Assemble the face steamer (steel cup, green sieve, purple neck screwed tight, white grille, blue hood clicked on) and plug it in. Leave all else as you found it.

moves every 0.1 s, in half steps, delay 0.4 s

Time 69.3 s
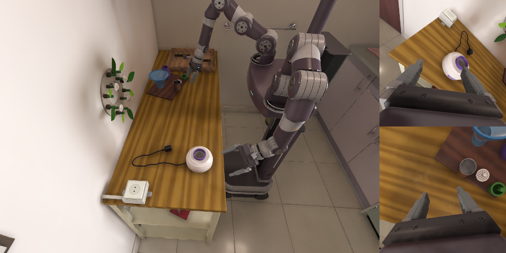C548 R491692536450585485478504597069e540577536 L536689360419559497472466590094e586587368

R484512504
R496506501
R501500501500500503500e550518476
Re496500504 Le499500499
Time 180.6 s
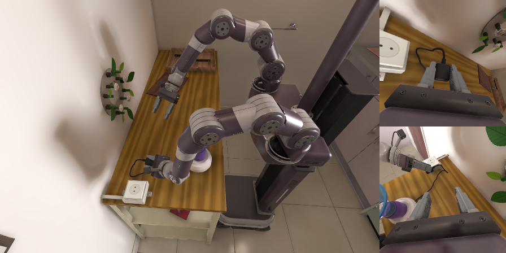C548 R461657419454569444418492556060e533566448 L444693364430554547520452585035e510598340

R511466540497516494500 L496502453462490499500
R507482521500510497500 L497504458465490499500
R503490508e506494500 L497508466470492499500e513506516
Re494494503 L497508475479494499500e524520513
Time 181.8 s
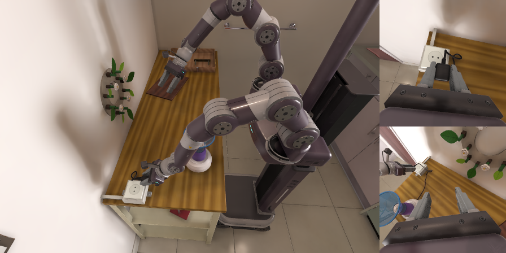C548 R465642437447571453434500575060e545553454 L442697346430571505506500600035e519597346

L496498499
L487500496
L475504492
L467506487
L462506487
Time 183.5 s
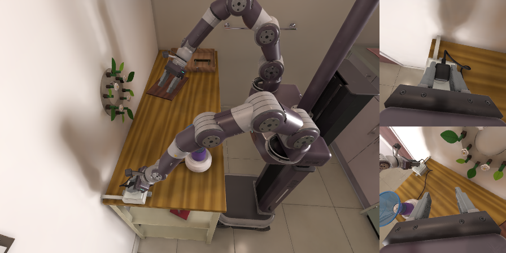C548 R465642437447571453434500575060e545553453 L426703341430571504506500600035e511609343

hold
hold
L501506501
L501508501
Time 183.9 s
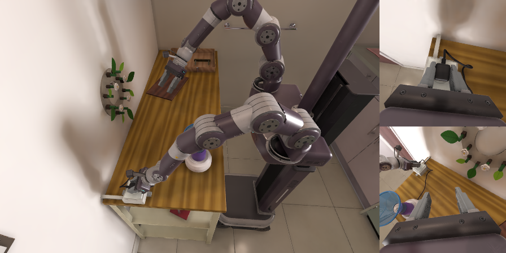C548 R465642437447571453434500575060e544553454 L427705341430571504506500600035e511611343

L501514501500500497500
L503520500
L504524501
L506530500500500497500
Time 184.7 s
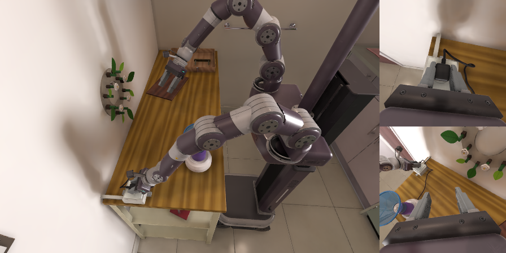C548 R466642437447571453434500575060e544553454 L427706341429570505507500600035e511612342

hold
hold
hold
L508526500
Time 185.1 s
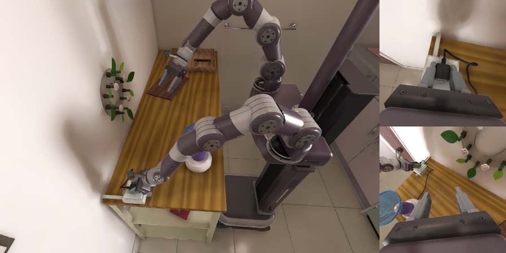C548 R466642437447571453434500575060e544553454 L427707341429570504507501600035e511614342

L507518501
L506510500501500496500
L504504501501500499517
L504502501
L503498500500500500500
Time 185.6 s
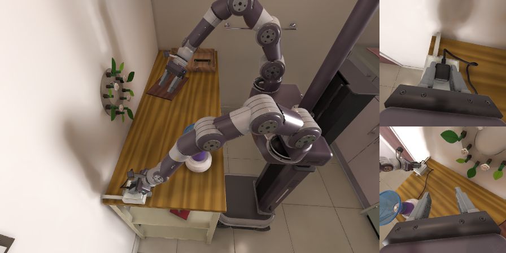C548 R466642437447571453434500575060e544553454 L427707341429571505507500600035e511613342

hold
L504494501
L501488501
L501480501
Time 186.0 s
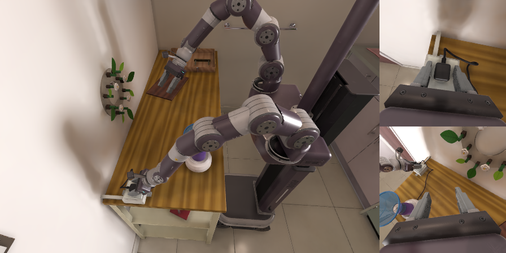C548 R465642437447571453434500575060e545553453 L427708341430571505507500600052e511613342

L503464500
L506448500
L508432500
L516428499
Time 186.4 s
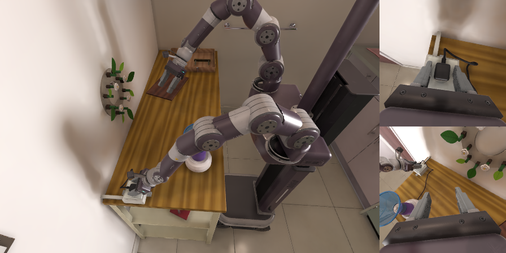C548 R465642437447571453434500575060e545553453 L427707341430571505507500600052e511611343

L521426499
L523428500
L520448500
L514464500
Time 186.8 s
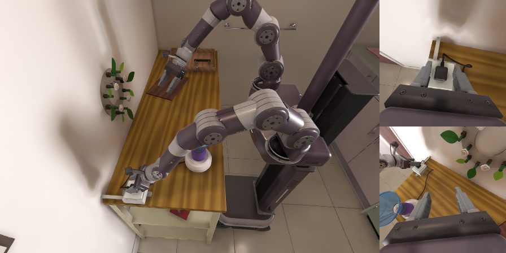C548 R465642437447571453434500575060e545553453 L428696341430571505507500600052e514599343

hold
L503492500
hold
hold
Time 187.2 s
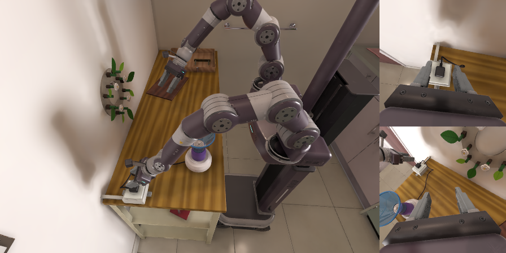C548 R465642437447571453434500575060e545553453 L432683341430571505507500600052e518589343

hold
hold
hold
hold
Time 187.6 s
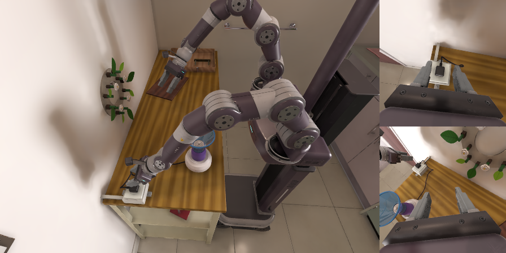C548 R465642437447571453434500575060e545553453 L432682341430571505507500600052e518588343

hold
hold
hold
hold
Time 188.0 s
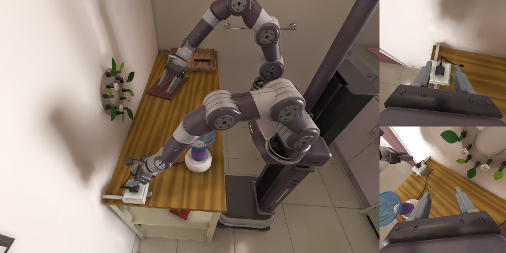C548 R465642437447571453434500575060e545553453 L432682341430571505507500600052e518588343

hold
hold
hold
hold
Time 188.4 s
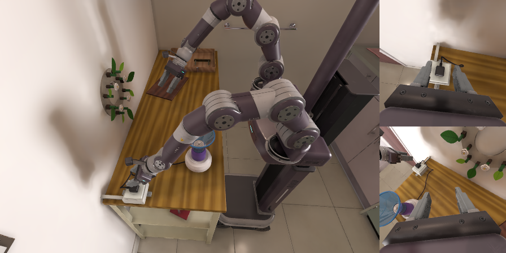C548 R465642437447571453434500575060e545553453 L432682341430571505507500600052e518588343

done
